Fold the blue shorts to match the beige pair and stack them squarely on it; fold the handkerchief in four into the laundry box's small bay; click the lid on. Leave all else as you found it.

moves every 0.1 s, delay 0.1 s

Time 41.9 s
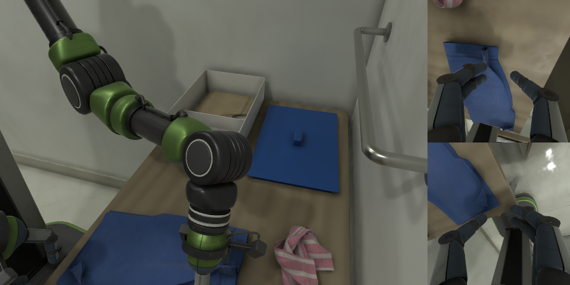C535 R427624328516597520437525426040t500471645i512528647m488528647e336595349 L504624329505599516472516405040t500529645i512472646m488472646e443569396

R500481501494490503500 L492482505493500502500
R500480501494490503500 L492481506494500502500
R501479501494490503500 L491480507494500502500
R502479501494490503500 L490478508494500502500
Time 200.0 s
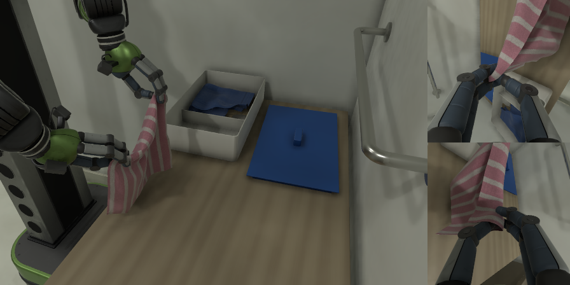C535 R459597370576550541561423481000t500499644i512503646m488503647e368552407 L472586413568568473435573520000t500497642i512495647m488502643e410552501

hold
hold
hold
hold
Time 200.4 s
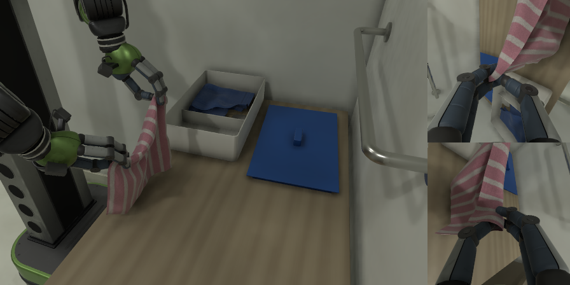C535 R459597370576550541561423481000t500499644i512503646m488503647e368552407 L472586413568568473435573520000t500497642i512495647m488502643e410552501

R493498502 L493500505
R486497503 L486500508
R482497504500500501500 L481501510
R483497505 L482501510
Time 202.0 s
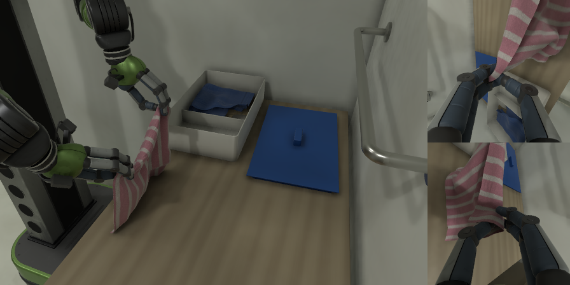C535 R462603368575552541563425481000t500499644i512503646m488503647e371552404 L474594414567570474433572520000t500497642i512495647m488502643e410552501

R515510495 L518510495500500500500
R516509495500500501500 L517510495501500501500
R516509495 L518509495
R516508495 L518509495
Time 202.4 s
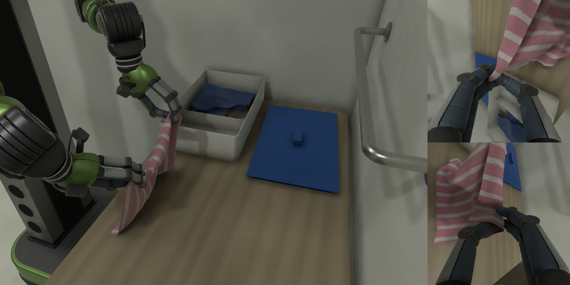C535 R467607366574553541564425481000t500499644i512503646m488503647e376552399 L481598412566570475433571521000t500497642i512495647m488502643e413552497

R516509496 L518509495
R516508496500500501500 L518509495
R516508495 L518509495500500501500
R517507494 L518508495
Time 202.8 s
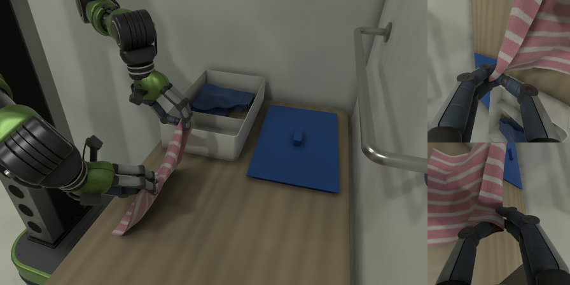C535 R473610364574553542565426481000t500499644i512503646m488503647e381552395 L487601410566571475433571521000t500497642i512495647m488502643e416551493

R517507495500500501500 L519507494
R517506495 L519506494500501501500
R516506495500500501500 L519506495
R516506495500500501500 L518506495500500501500
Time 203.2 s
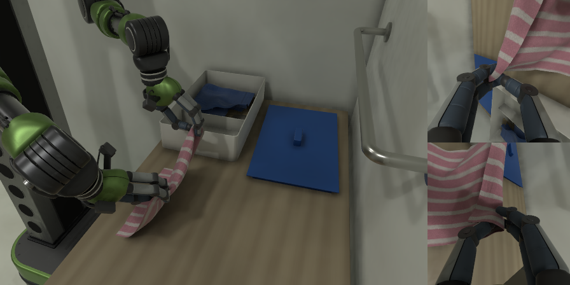C535 R479613362573554542565427480000t500499644i512503646m488503647e386551391 L494604407565572475432570521000t500497642i512495647m488502643e420550489

R515506496 L517506496500500501500
R513506497500500501500 L515506496500500501500
R511507497 L513507497501500501500
R509507497500501501500 L511508497
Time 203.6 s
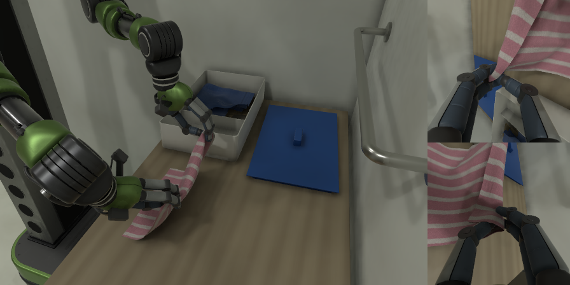C535 R485615361572554542566428480000t500499644i512503646m488503647e391549387 L500607406564572475431569522000t500497642i512495647m488502643e424548485

R507508498 L509509498500500501500
R505510499500500501500 L507510498500500501500
R504511500 L506511499500500502500
R503512500 L504512499
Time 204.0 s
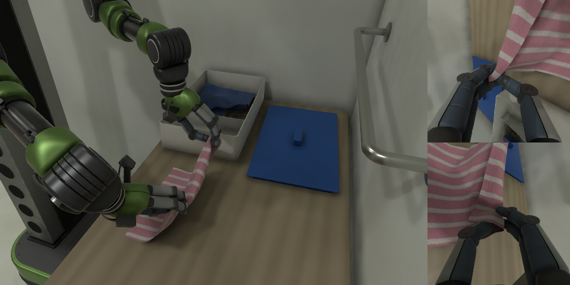C535 R487619360572555542567428480000t500499644i512503646m488503647e395548385 L503611405563573475430568522000t500497642i512495647m488502643e427547482

R502508500 L503508500
hold
hold
hold
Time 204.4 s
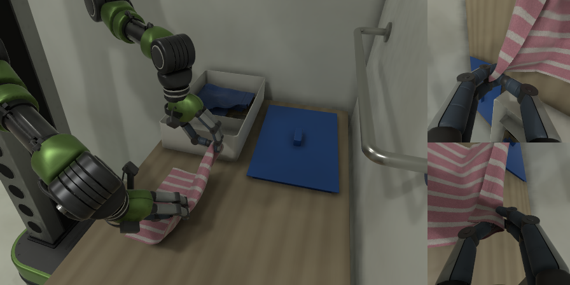C535 R488621360572555542567428480000t500499644i512503646m488503647e396548384 L504613404563574475429567522000t500497642i512495647m488502643e428547481

L498500501
R496500502500500499500 L495501502500500499500
R493500503499500498500 L491502504500500498500
R490500504499501497500 L487502506499500496500
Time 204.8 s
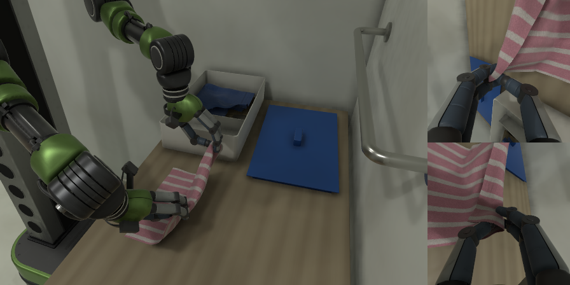C535 R487622360572554542566428480000t500499644i512503646m488503647e395548384 L503613405563573476430568522000t500497642i512495647m488502643e427547482

R489500504499501497500 L484502507498500495500
R488500505499501497500 L483504507498500495500
R487501505499500496500 L483505507498500495500
R487501505499500496500 L482506507498501495500
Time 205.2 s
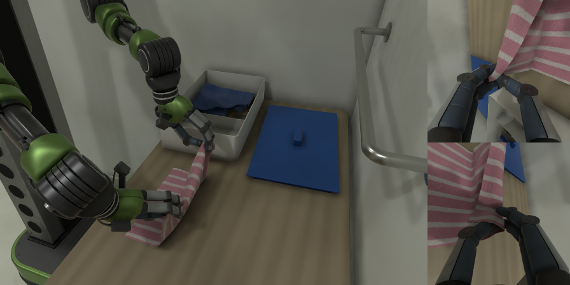C535 R483622361575552541563425480000t500499644i512503646m488503647e390550387 L497615407567569474434572520000t500497642i512495647m488502643e422549487

R486502505499500496500 L482505507
R486501505499500497500 L481505508499500496500
R485502506499500497500 L481506508499500496500
R485502506 L480506508499500496500
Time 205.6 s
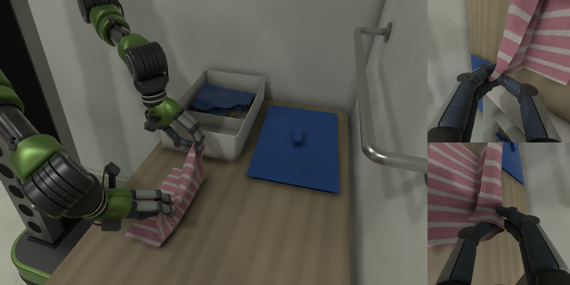C535 R478623363577549541560422481000t500499644i512503646m488503647e385551391 L491617409571565473438576520000t500497642i512495647m488502643e417551492

R484502506499500498500 L481507508499500497500
R485502505499500498500 L481507507498500497500
R485503505499500497500 L482508507498500497500
R486504505 L483508507
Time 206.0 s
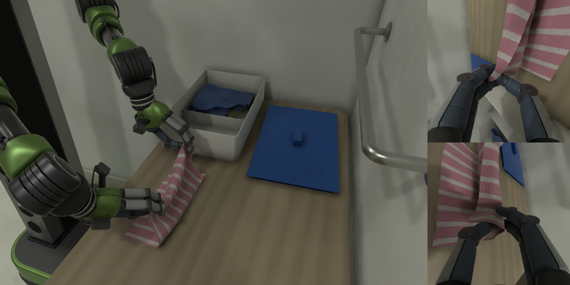C535 R473624364578548540558421482000t500499644i512503646m488503647e381552394 L485619411573562472441578518000t500497642i512495647m488502643e413552497

R486504505499500498500 L484508507499500498500
R488504504499500498500 L485509506499500498500
R488505504499500498500 L486509506
R489506504499500498500 L487509505500501498500
